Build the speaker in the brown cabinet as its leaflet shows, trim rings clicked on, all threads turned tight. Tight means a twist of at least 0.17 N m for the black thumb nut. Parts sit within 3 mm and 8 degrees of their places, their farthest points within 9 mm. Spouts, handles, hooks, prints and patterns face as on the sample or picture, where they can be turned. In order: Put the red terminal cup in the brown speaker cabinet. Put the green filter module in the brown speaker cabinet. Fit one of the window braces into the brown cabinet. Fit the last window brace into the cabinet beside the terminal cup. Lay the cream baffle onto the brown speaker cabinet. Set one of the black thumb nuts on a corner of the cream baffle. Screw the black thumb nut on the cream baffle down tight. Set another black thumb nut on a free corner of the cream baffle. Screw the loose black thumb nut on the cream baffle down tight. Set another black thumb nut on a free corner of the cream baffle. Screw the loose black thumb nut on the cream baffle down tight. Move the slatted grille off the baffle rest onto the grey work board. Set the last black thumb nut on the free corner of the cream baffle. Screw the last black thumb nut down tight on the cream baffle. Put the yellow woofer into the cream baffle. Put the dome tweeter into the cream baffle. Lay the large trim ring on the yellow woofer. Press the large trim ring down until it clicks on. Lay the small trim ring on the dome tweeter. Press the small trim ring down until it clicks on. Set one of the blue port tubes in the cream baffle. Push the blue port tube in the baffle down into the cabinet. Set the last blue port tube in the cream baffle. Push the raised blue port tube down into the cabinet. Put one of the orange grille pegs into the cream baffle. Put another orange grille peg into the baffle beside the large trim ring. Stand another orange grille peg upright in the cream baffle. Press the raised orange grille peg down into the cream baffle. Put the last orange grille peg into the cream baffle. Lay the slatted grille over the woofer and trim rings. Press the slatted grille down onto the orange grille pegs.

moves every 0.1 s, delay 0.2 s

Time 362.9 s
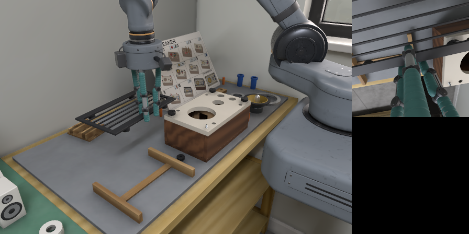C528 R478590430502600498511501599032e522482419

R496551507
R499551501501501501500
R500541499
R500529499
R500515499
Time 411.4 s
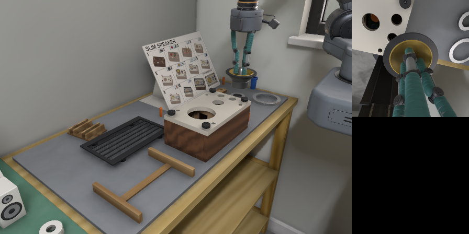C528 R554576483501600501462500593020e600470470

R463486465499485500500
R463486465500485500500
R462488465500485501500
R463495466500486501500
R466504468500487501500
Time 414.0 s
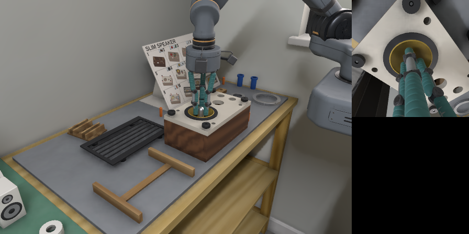C528 R518598450500600500423500564020e563487455

hold
hold
R500500500500500500510
R500500500500500500508
hold
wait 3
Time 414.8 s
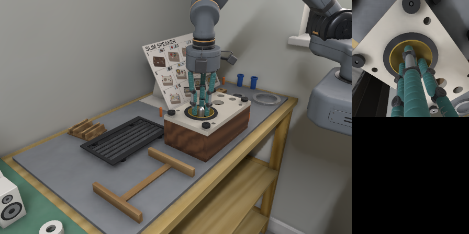C528 R518598450500600500423500564029e563487455

R500496500
R500487500
R500479502500501500500
R498474509500505500500
R495479520500510500500
R492493535500518500500
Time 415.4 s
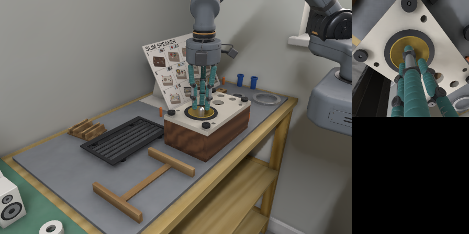C528 R519592451500600500424500565028e565484456

R490505546500523499537
R489509550500525499500
R489509550500526500500
R490508549501526501500
R489510549501525501500
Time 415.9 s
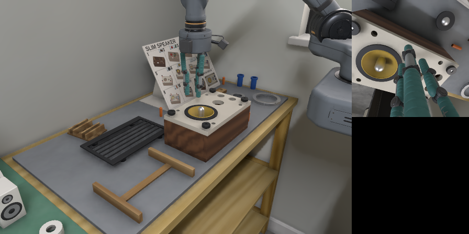C528 R514590472501600499453501588035e564486466

R489515547501523500500
R491523540501520500500
R493534526501514501500
R496539514501508501500
R499533505
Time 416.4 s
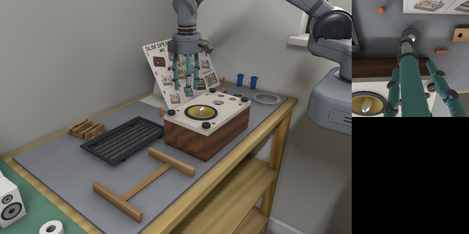C528 R509599496501600499494501600066e557495479

R499522500
R500510499
hold
hold
hold
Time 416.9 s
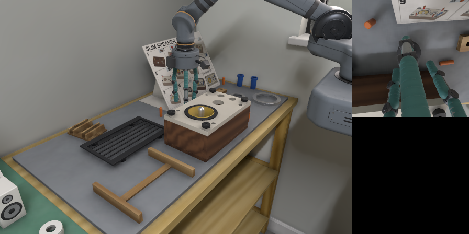C528 R508612498500600500499500600066e553504482

R499508499
R498516498e496514501
R498518499
R500514500500500500480
R500508500
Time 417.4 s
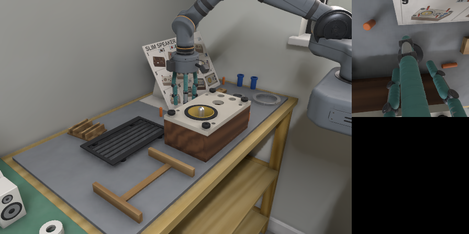C528 R507616498500600500498500600066e552506483

hold
hold
hold
hold
R500498500500500500494
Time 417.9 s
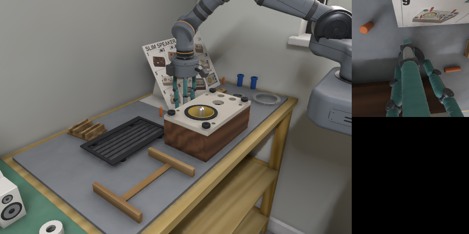C528 R507619498500600500498500600051e551509483

R500488500
R500475500
R501462500
R502454498
R506452493500499500500
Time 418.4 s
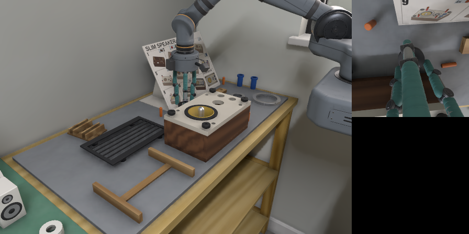C528 R507612498500600500498500600051e552506482

R513455486
R522462477500498500500
R528470471499497499500
R531475468499497499500
R532477467499497499500
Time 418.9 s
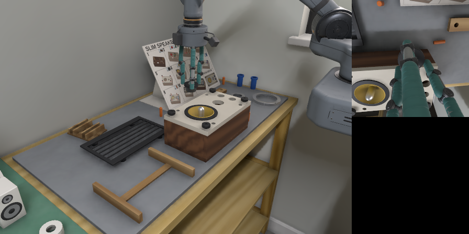C528 R514589490499600501496499600051e563489477

R533479466500497499500
R532484467499497499500
R526504473499497499500
R518525481
R508531490e493511498
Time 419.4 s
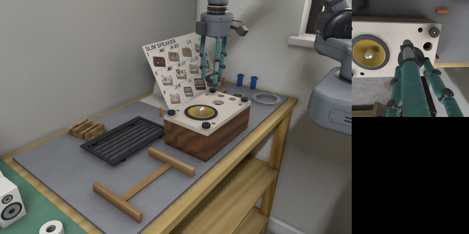C528 R531579473498600500490500599051e581476468

R502524496
R501512500
hold
R500499500500499500500
hold
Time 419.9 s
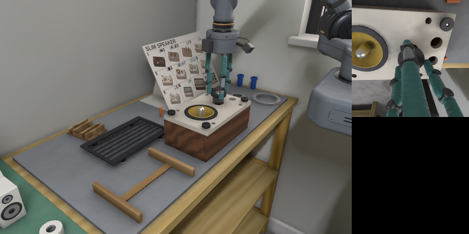C528 R535591469500600500489500599051e580479466

hold
R500500500
R500502500
R500504500
R500505500
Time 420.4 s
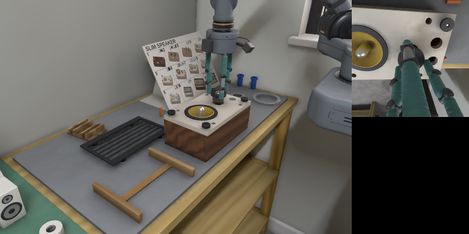C528 R535590469500600500488500599051e579479466

R500506500
R500506500
R500505500
R500505500
R500505500
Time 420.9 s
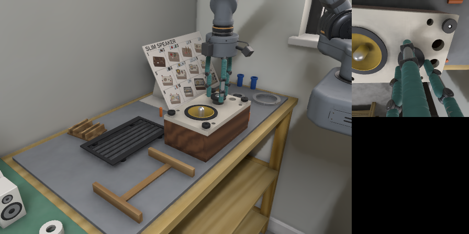C528 R535594469500600500488500599051e578480466

R500506500
R500506500
R500505500
R500504500
R500503500
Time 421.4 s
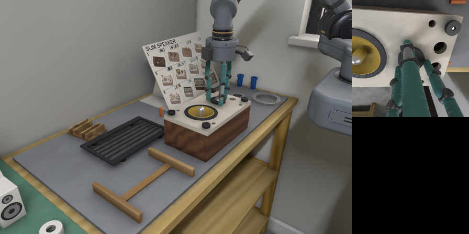C528 R535597470500600500488500599051e576481466

R500500500
hold
hold
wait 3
R500500500500500500510
R500500500500500500509
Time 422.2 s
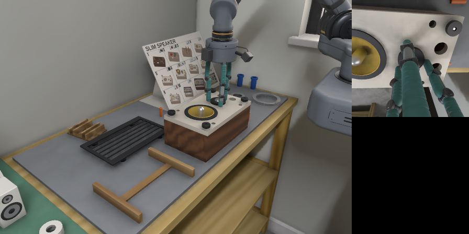C528 R535597470500600500488500599051e576482467

hold
hold
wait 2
R500499500
R500490500
R500479501500501500500
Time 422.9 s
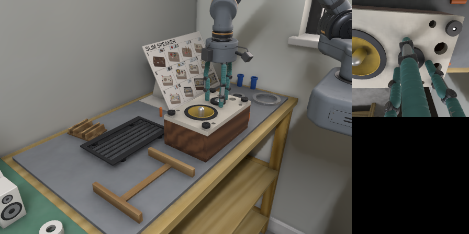C528 R535597470500600500488500599060e576482467

R508473507500506500500
R517475517500511500540
R527489527500517500540
R533505532500521500540
R535514534500523499540
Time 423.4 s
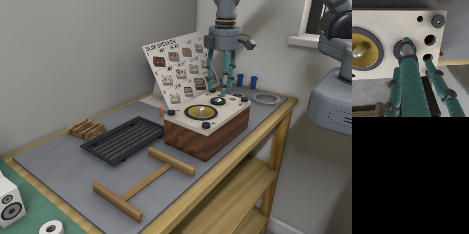C528 R538587473499600500497500600061e584477468

R535516534500524499540
R535516534500524500540
R535516534501523500535
R535515535501523499500
R535515534500523499500
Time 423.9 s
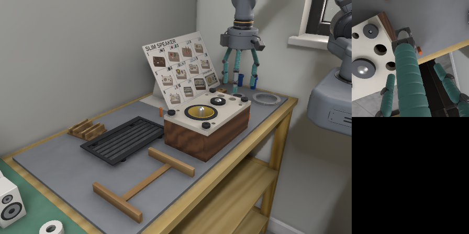C528 R556593491500600499538501592102e594476477

R535515534500523500500
R535516534501523500500
R535515535501523500500e518512523
R534515535501523500500e519513523
R535515534501523500500e519512523
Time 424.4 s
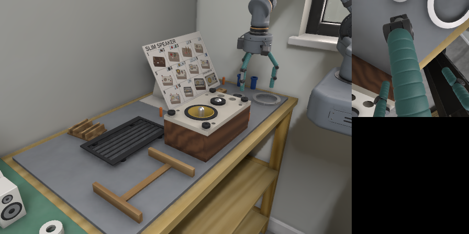C528 R575602510500600499574501567128e602480489

R535516534501523499500e519515523
R532518532501521499500e516517524
R529522528501519500500
R519523519501513500500
R509521509500506500500
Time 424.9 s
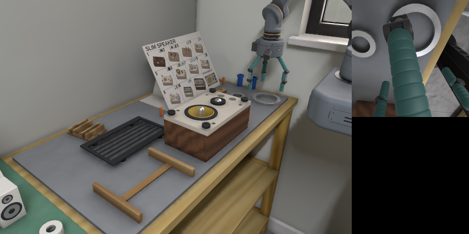C528 R594611528500600499595500531128e612488502

R501514503
hold
hold
hold
R499508499501500500500
